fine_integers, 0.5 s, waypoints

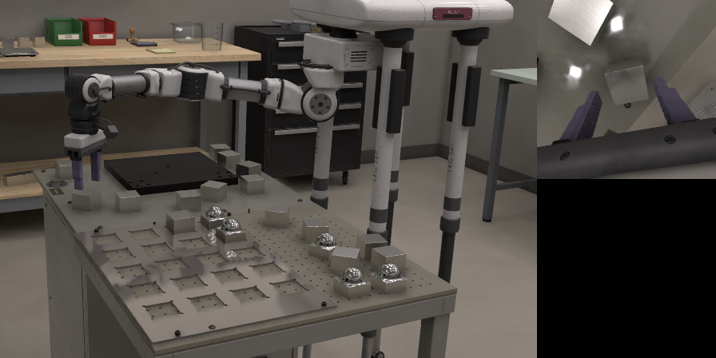R 903 40 70, -2 0 -100, 72 69 -1, 66. Base. Camera 1340 1790 619, -45 -85 -29, -89 46 4
90269,3975,6992,-12229,-28758,129,6553,0,0,0

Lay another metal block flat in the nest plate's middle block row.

90590,3797,3145,-12300,-28809,-67,6553,-16,4,-1
